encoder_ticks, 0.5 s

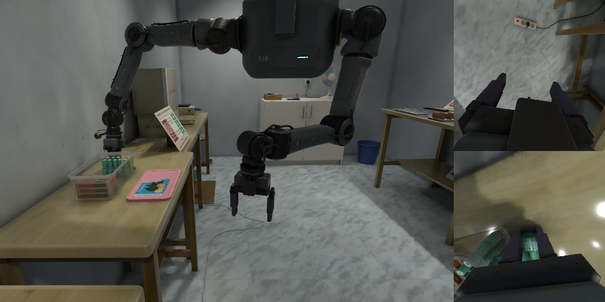R joints -35 98 -46 78 2 20 -6, 172 -716 18, 17 4 -99, -96 -22 -17, 30. L joints 8 -6 -38 86 -4 -96 42, 390 -38 14, 0 0 -100, 0 -100 0, 94. Torso joints 441. Base. Camera 1043 107 408, -91 -30 -29, -31 95 -1
1648,3165,1523,2936,2066,2276,1974,30,2133,1976,1621,3029,2002,955,2526,94,441,0,0,2048

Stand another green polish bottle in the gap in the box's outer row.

1675,3263,1421,3005,2157,2280,2048,27,2134,1975,1621,3029,2002,955,2526,94,441,0,0,2048
